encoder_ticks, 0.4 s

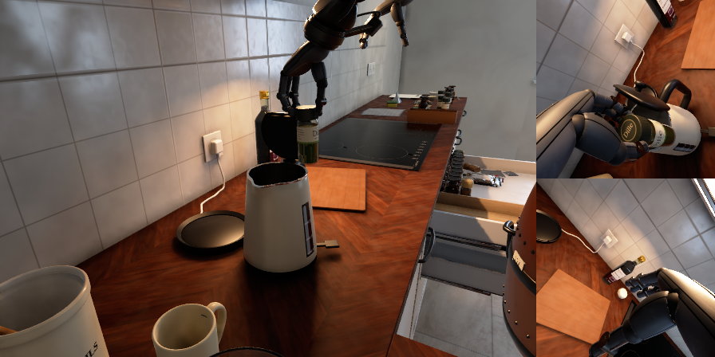R joints -20 11 -9 100 -35 40 26, 514 -168 419, 0 0 -100, 100 0 0, 81, tips 13 -10 103, 18 89 104, 3 90 105, -11 90 102. L joints -49 44 -69 94 47 40 -49, 557 176 317, -11 6 -99, -97 19 12, 33, tips 13 -16 104, 18 -62 105, 3 -62 105, -11 -55 102. Torso joints 285. Camera 306 717 422, 49 -79 -37, -86 -52 -5
1826,2172,1948,3182,1655,2498,2341,81,13,-10,103,18,89,104,3,90,105,-11,90,102,1495,2551,1259,3118,2580,2497,1494,33,13,-16,104,18,-62,105,3,-62,105,-11,-55,102,285

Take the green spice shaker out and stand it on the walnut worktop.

1827,2173,1948,3181,1656,2498,2340,81,13,-10,103,18,89,104,3,90,105,-11,90,102,1350,2552,1255,3270,2602,2393,1532,19,14,-33,100,18,-50,102,4,-56,103,-11,-55,102,286
